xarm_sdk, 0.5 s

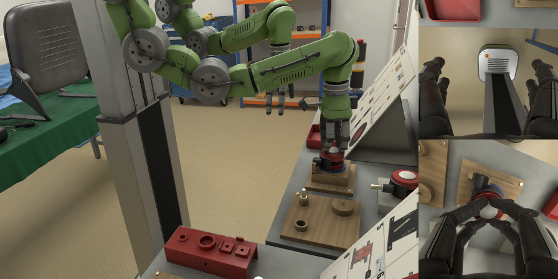R 532 -19 104, 1 1 -100, -35 94 0, 1, tips 20 -7 146, 18 10 147, -18 9 146, -18 -11 147. L 358 119 169, 0 0 -100, 0 -100 0, 126, tips 18 74 147, 18 -74 147, -18 -74 147, -18 74 147. Base. Camera 601 -855 536, -42 80 -43, 90 42 -11
right.set_servo_cartesian([531.8, -18.8, 103.6, 179.9, 0.7, -159.6])
right.set_gripper_position(10)
right.move_thumb(19.6, -7.2, 146.4)
right.move_index(18.4, 10.2, 146.9)
right.move_middle(-18.4, 9.4, 146.3)
right.move_ring(-18.4, -11.0, 146.9)
left.set_servo_cartesian([358.1, 118.5, 168.6, 179.9, -0.1, 0.0])
left.set_gripper_position(850)
left.move_thumb(18.4, 74.0, 146.6)
left.move_index(18.4, -74.1, 146.5)
left.move_middle(-18.4, -74.1, 146.5)
left.move_ring(-18.4, 74.1, 146.5)
base.move(0.0, 0.0, 0.0)

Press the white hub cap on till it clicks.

right.set_servo_cartesian([531.7, -20.0, 100.3, 180.1, 0.2, -159.5])
right.set_gripper_position(0)
right.move_thumb(18.5, 4.3, 141.0)
right.move_index(18.4, -9.0, 138.3)
right.move_middle(-18.4, -6.0, 138.9)
right.move_ring(-18.4, 8.1, 138.4)
left.set_servo_cartesian([360.6, 118.8, 167.6, 179.9, 0.0, 0.0])
